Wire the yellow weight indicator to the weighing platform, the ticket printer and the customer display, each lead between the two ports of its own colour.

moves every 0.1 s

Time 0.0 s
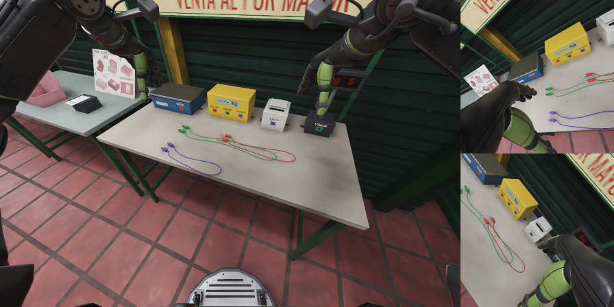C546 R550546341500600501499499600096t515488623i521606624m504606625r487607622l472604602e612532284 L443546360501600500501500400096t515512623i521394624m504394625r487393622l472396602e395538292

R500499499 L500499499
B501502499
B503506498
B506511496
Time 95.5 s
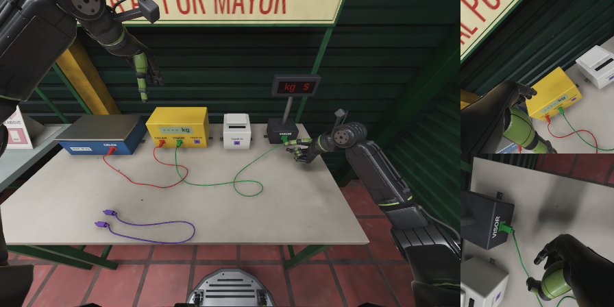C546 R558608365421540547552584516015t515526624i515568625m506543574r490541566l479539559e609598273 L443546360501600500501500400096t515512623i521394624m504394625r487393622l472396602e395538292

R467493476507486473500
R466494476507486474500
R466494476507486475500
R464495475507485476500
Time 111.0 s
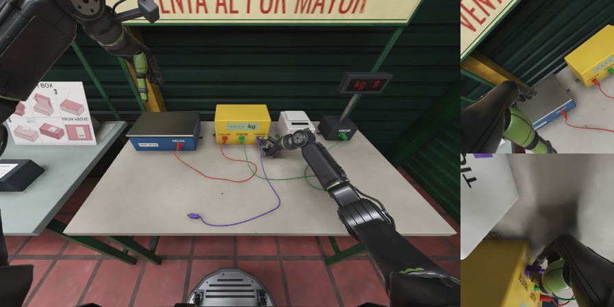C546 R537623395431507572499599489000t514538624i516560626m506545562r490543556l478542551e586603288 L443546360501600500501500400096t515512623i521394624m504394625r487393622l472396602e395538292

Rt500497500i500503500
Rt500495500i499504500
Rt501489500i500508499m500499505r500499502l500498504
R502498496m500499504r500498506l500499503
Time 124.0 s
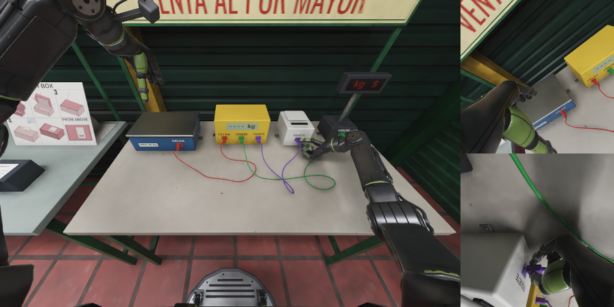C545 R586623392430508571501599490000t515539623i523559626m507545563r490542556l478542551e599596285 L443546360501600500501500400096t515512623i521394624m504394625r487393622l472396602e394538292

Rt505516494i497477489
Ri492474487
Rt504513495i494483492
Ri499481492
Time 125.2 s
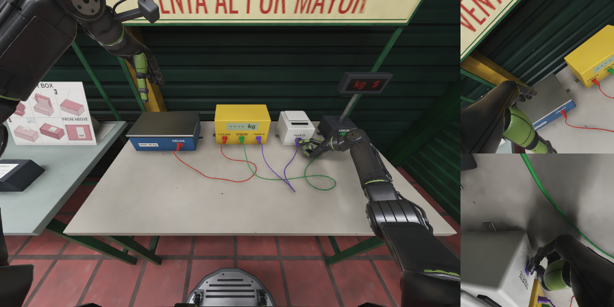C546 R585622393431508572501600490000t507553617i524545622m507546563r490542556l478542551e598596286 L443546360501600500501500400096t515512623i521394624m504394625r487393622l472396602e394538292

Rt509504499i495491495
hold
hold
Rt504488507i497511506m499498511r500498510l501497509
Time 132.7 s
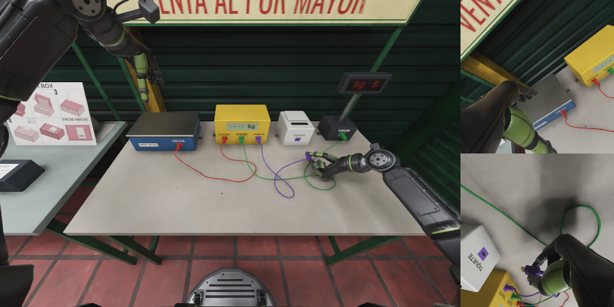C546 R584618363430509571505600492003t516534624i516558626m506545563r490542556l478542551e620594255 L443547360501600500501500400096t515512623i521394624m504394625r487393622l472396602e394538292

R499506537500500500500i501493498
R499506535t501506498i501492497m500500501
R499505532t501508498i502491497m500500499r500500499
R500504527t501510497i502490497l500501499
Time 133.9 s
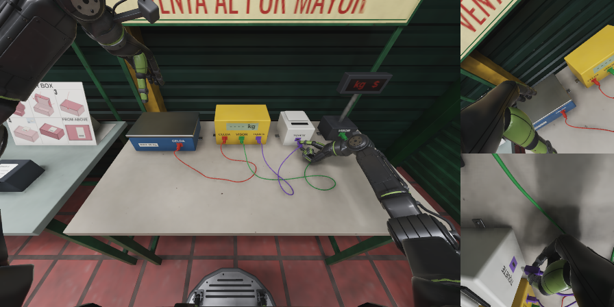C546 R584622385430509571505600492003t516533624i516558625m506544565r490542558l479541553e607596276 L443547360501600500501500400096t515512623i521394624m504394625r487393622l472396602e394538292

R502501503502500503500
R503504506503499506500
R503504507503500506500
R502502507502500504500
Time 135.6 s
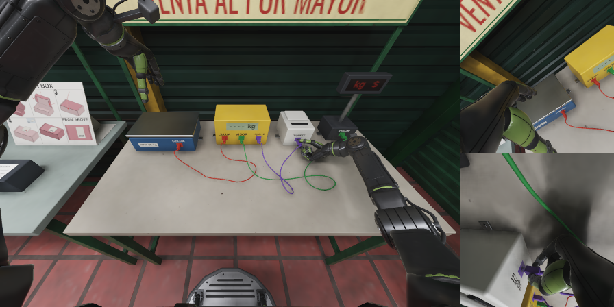C546 R585624390429500570498600497002t515534624i516558626m506544566r490542558l479541553e602596281 L443547360501600500501500400096t515512623i521394624m504394625r487393622l472396602e394538292

R499499496t502510497i502489496m500500498r500501498
R499499492t502511496i502488495m500500498l500501498
R500499492t502510497i502490496
Rt501506498i501494498
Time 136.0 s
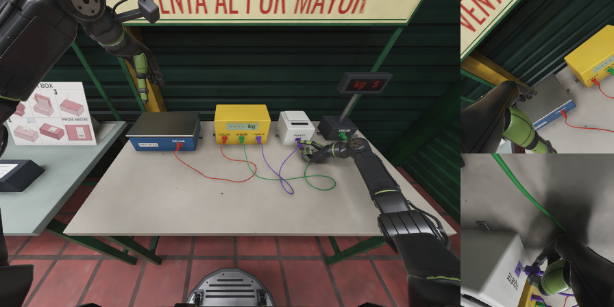C546 R585624388429501570498600497002t515534624i516557625m507545564r490543557l478542551e604597279 L443547360501600500501500400096t515512623i521394624m504394625r487393622l472396602e394538292

Rt500504499i501495499m500500501r500499501l500499501
hold
Rm500499502r500499502l501499502
Rt500505499i501494498
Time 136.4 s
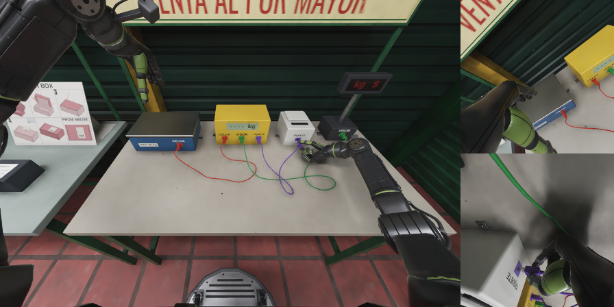C546 R585624388429500570498600497003t515533624i516558626m507545565r490542558l478541552e604597279 L443547360501600500501500400096t515512623i521394624m504394625r487393622l472396602e394538292

hold
hold
hold
hold
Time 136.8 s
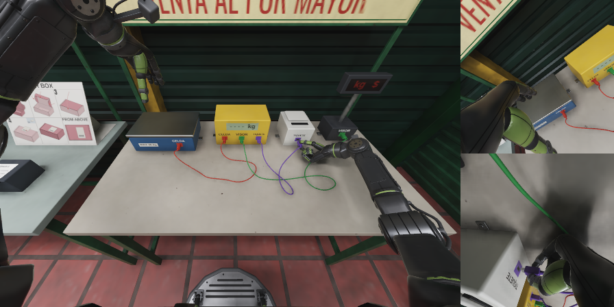C546 R585624388429500570498600497003t515533624i516557625m507544565r490542559l479541553e604597279 L443547360501600500501500400096t515512623i521394624m504394625r487393622l472396602e394538292

hold
hold
R500498500498500502500
R500498501495500504500
R499498505496500503500
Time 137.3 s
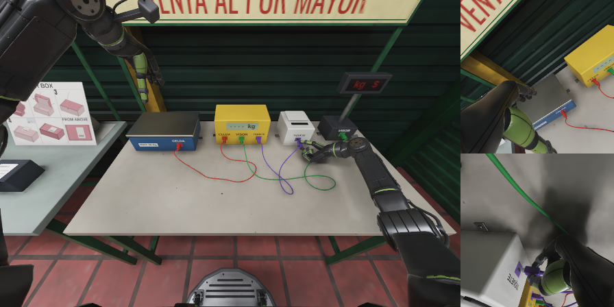C546 R585624388429501570495600494003t515533624i516557625m507544565r490542559l479541553e603596280 L443547360501600500501500400096t515512623i521394624m504394625r487393622l472396602e394538292

R499498507
R499498505
hold
Rt502507498i501493498
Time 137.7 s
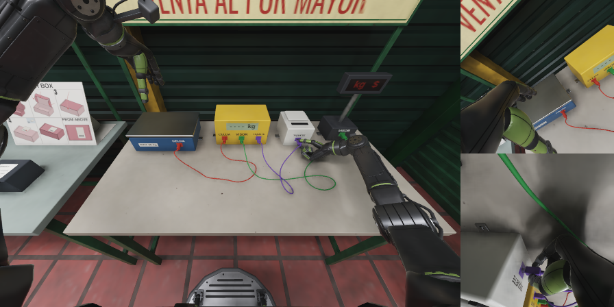C546 R585624390429501570494600492002t514533624i516557625m507544565r490542559l479541553e602595283 L443547360501600500501500400096t515512623i521394624m504394625r487393622l472396602e394538292

Rt502508498i501491497
Rt502511497i501488496m500501499r499501499l500501499
Rt503517494i503482493
Rt504521492i504479491m500501498r500501498
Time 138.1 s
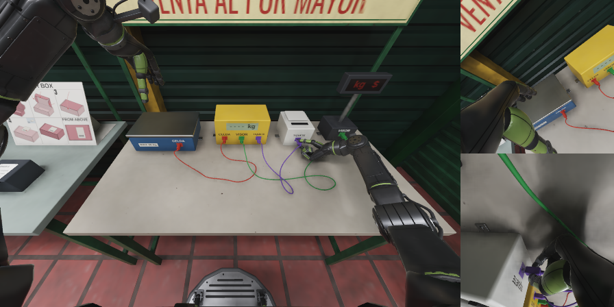C546 R585624390429501570494600492002t514534624i516557625m507545565r490543558l479541552e601595283 L443547360501600500501500400096t515512623i521394624m504394625r487393622l472396602e394538292

Rl500500499
hold
Rt504520493i504479491m500500499r500500499
hold
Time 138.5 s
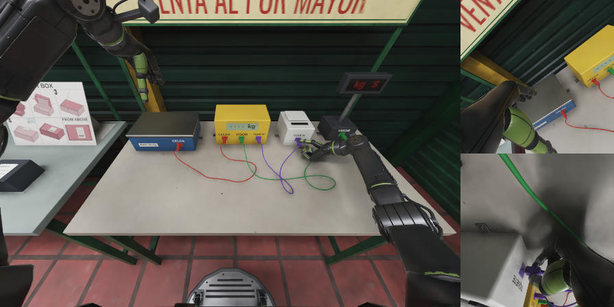C546 R585624390429501570494600493001t514535624i516557625m507545563r490543556l478541551e601595283 L443547360501600500501500400096t515512623i521394624m504394625r487393622l472396602e394538292

hold
R499496501498501501500
R499495503496502502500
R498495504
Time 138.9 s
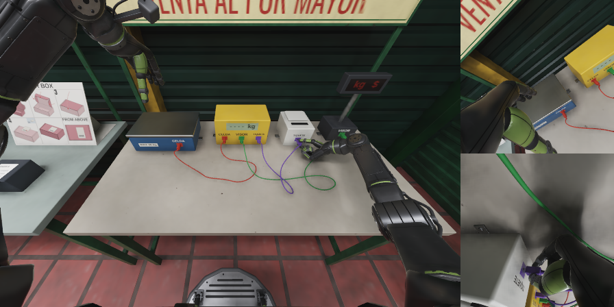C546 R585624391430503571492599489001t513535624i516557625m507545563r490543556l478541551e601594285 L443547360501600500501500400096t515512623i521394624m504394625r487393622l472396602e394538292

R498495505499501501500
R498495506
hold
R498495505
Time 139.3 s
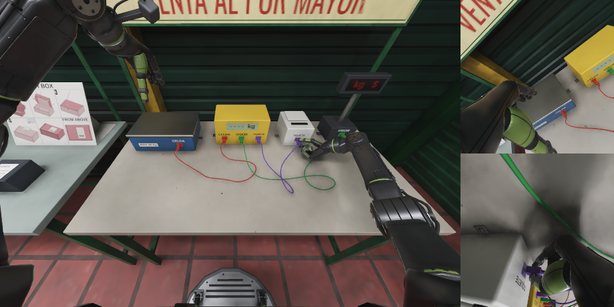C545 R585624392430503571492599487001t513535624i516557625m507545563r490543556l478541551e600593286 L443546360501600500501500400096t515512623i521394624m504394625r487393622l472396602e394538292

hold
hold
R497495506t506523491i505474488
R497494508t507532484i507466480
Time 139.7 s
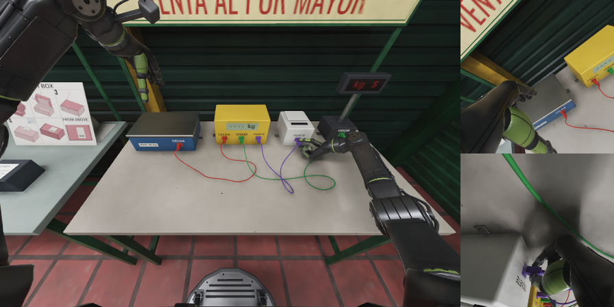C545 R585624392430504571492599487000t512536624i516557625m507545563r490543556l478541551e600593287 L443546360501600500501500400096t515512623i521394624m504394625r487393622l472396602e394538293

R497494510t508533483i508464479
R497494510t508534484
Rt508533484
Rt508534483
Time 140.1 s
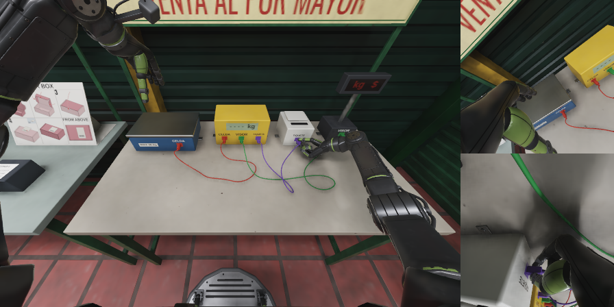C545 R585624394430504571492599487000t512537623i516557625m507545563r490543556l478541551e599592289 L443546360501600500501500400096t515512623i521394624m504394625r487393622l472396602e394538293

R497496503
R498497499
R498498498
R499499497
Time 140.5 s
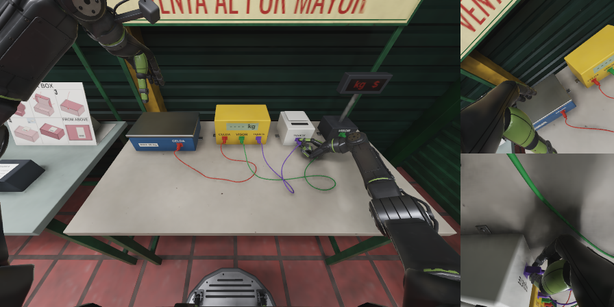C546 R585624392430503572492599488000t513536624i516557625m507545563r490543556l478541551e600593286 L443547360501600500501500400096t515512623i521394624m504394625r487393622l472396602e394538292

hold
Rt506532484i507467482l500501499
Rt504525490i505474488m500500499r499501499
Rt502517494i503482493r499501498
Rt502512496i502487495r500500499
R499498499t501505499i501495499r501500500
R499498500t500499500i500501500m500500501r501499501
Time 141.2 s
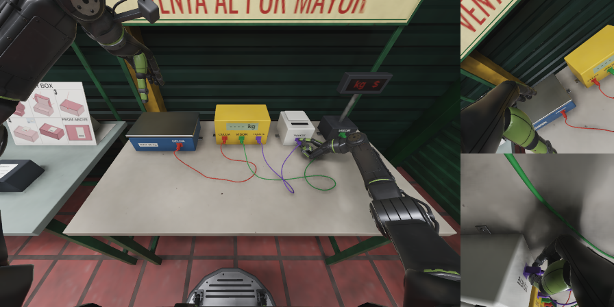C546 R585624392430503572492599488002t513534624i516558626m507545562r490543555l478542550e600593286 L443547360501600500501500400096t515512623i521394624m504394625r487393622l472396602e394538292

Rt500498500i500503500
R499498500t500496499i499504499
Rt501491500i499510499m500499505r500498503l501498503
Rt501493500m500500505r499498506l501498506
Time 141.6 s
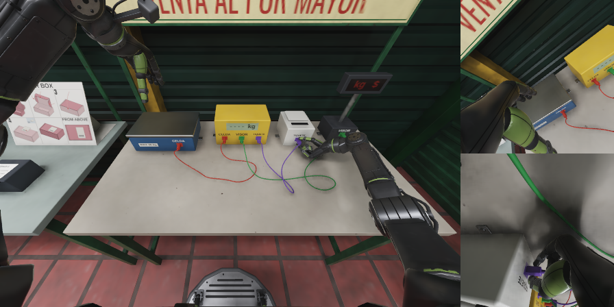C546 R585624392430503571492599488012t513528624i515565625m507544565r491541558l478541552e600593286 L443547360501600500501500400096t515512623i521394624m504394625r487393622l472396602e394538292

R502498496t502496501i500506500m500499507r499499505l500498504
R505497493i500501500m499500504r500500503l501498503
R509494488r500500502l501498503
R512491483m500500502r500500502
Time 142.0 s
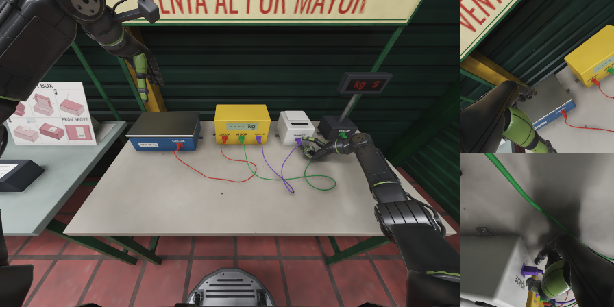C546 R587623390430503572492599488016t515526625i515568625m506544570r490541562l479539556e602594284 L443547360501600500501500400096t515512623i521394624m504394625r487393622l472396602e394538292

R514484478m500500502r500500502l500500502
R515476475m500500502r500500502e524496476
R512466470m500500502r500500502l500501501
R508459465m500500502r500500502
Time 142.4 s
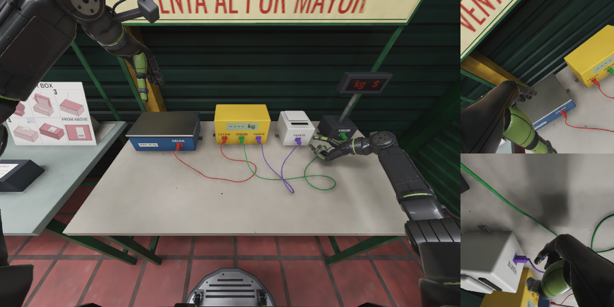C546 R593613380430503572492599488015t515526625i515568625m506544572r490540565l479539559e612593273 L443546360501600500501500400096t515512623i521394624m504394625r487393622l472396602e394538292

R504456460l500500501
R502455458l500500501
R500458460m500500501
R500463465
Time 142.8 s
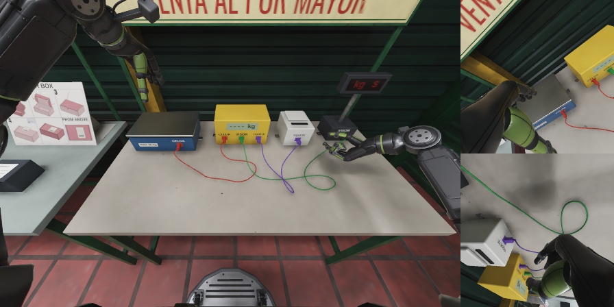C546 R595593361430503572492599488015t515526625i515568625m506544574r490541566l479539560e624586257 L443546360501600500501500400096t515512623i521394624m504394625r487393622l472396602e394538292

R499472474
R499482484
R500491492
hold
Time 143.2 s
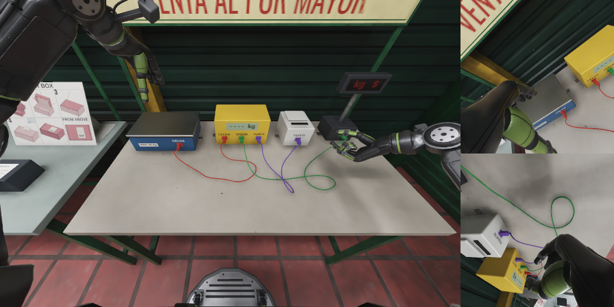C546 R595587355430503571492599488015t515526625i515568625m506544574r490541566l479539560e628581250 L443546360501600500501500400096t515512623i521394624m504394625r487393622l472396602e394538292

hold
hold
hold
hold
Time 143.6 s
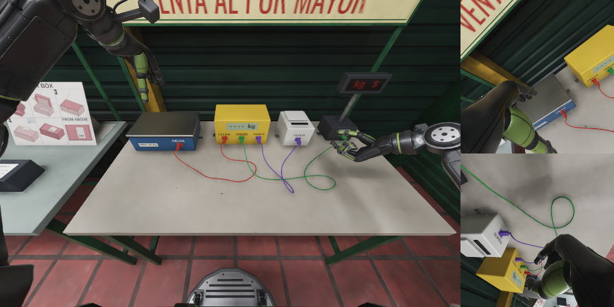C546 R595587355430502571492599489015t515526625i515568625m506544574r490541566l479539560e628581250 L443546360501600500501500400096t515512623i521394624m504394625r487393622l472396602e394538292

hold
hold
hold
hold
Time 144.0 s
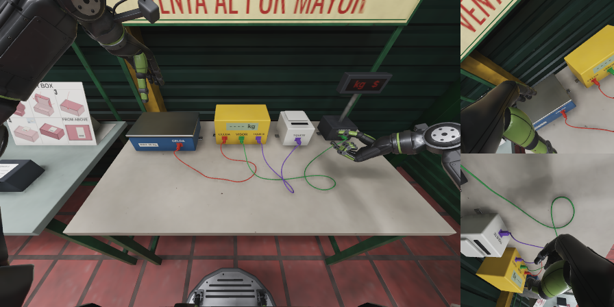C546 R595587355430502571492599489015t515526625i515568625m506544574r490541566l479539560e628581250 L443546360501600500501500400096t515512623i521394624m504394625r487393622l472396602e394538292

done
